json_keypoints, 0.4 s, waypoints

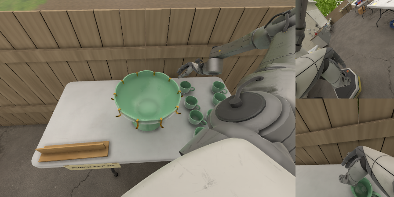R 532 -636 142, 44 53 -72, 71 -70 -8, 31, tips 15 27 134, 25 74 135, 6 74 135, -11 43 71. L 484 298 353, 0 0 -100, 93 -37 0, 21, tips 14 -25 134, 16 -76 135, 7 -47 80, -11 -43 71. Base. Head -38 50. Camera 115 -48 727, 50 -39 -77, -61 -79 0
{"right": {"points": [479.0, -699.5, 229.0, 514.2, -618.2, 144.2, 549.9, -653.9, 140.0], "thumb": [14.8, 27.3, 133.7], "index": [25.3, 74.2, 135.1], "middle": [6.5, 74.0, 134.7], "ring": [-10.6, 43.1, 71.1]}, "left": {"points": [483.5, 298.6, 472.8, 502.9, 291.0, 352.9, 465.0, 305.9, 352.7], "thumb": [14.4, -24.8, 133.9], "index": [16.4, -76.4, 135.3], "middle": [7.0, -47.1, 80.1], "ring": [-10.8, -43.4, 70.9]}, "base": [0.0, 0.0, 0.000], "head": [-0.657, 0.878]}

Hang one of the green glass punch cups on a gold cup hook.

{"right": {"points": [459.9, -777.1, 158.9, 488.6, -677.5, 93.3, 527.5, -708.6, 82.9], "thumb": [14.9, 27.7, 134.2], "index": [25.3, 73.4, 135.6], "middle": [6.5, 73.6, 135.3], "ring": [-10.6, 43.7, 71.4]}, "left": {"points": [483.8, 298.0, 472.8, 502.9, 290.5, 352.9, 465.3, 305.3, 352.8], "thumb": [14.7, -24.0, 133.9], "index": [16.3, -76.1, 135.2], "middle": [6.9, -47.3, 80.3], "ring": [-10.8, -43.6, 70.8]}}
